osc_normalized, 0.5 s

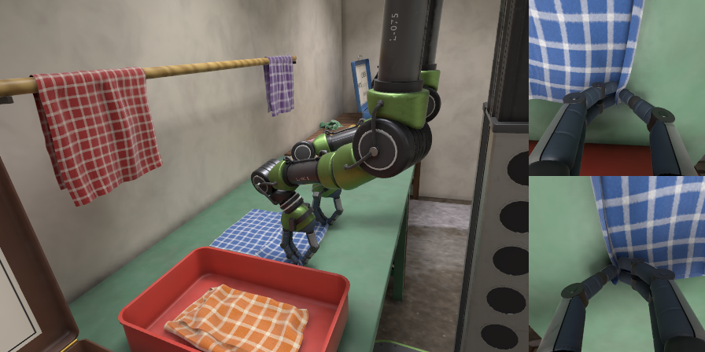R 324 -114 18, 1 0 -100, 100 0 1, 1, tips 0 -8 146, 12 10 146, -12 9 146. L 325 111 19, 1 -1 -100, -100 0 -1, 2, tips 0 12 147, 12 -6 147, -12 -8 147. Base. Camera 12 793 521, 48 -81 -33, -88 -47 -10

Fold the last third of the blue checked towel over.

[0.002, 0.001, 0.000, 0.000, 0.000, 0.000, 1.00, 0.000, -0.003, 0.000, 0.000, -0.035, 0.003, 0.000, -0.022, 0.000, -0.001, -0.001, -0.005, 0.000, 0.000, 0.000, 1.00, 0.000, 0.001, -0.003, 0.000, 0.021, -0.005, 0.000, 0.029, 0.003, 0.000, 0.000, 0.000]
